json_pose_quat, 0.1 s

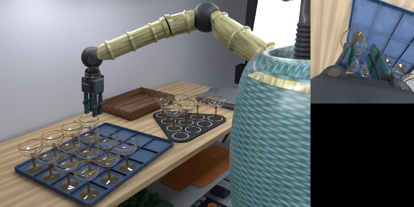R 869 47 154, 10 2 -99, -98 -15 -10, 36. Camera -215 770 631, 66 -67 -34, -72 -69 -3
{"arm": {"position": [0.869, 0.047, 0.154], "rotation": [0.040, -0.757, 0.651, -0.034], "gripper": 0.036}}

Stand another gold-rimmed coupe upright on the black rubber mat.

{"arm": {"position": [0.869, 0.046, 0.150]}}
